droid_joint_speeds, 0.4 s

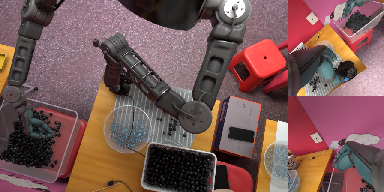R joints 35 38 -45 60 123 -43 -18, 623 -212 94, -11 84 -53, 99 12 -1, 0, tips 16 41 123, 18 55 125, 6 43 73, -10 40 66. L joints 75 13 -98 123 56 -98 119, 284 -56 187, -33 -4 -94, -93 -14 34, 65, tips 15 -6 125, 21 -87 126, 4 -86 125, -12 -87 122. Torso joints 189. Base. Camera 529 195 1150, -22 -10 -97, -44 90 1

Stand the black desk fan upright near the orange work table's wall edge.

[0.00, 0.00, 0.00, 0.00, 0.00, 0.00, 0.00, 1.00, 0.000, 0.000, 0.000, 0.000, 0.000, 0.000, 0.000, 0.000, 0.000, 0.000, 0.000, 0.000, -0.12, -0.03, -0.18, -0.02, -0.20, 0.08, 0.05, 0.46, 0.000, -0.015, 0.000, 0.000, 0.010, 0.000, 0.000, 0.005, 0.000, 0.000, 0.003, 0.000, 0.000, 0.000, 0.000, 0.000]
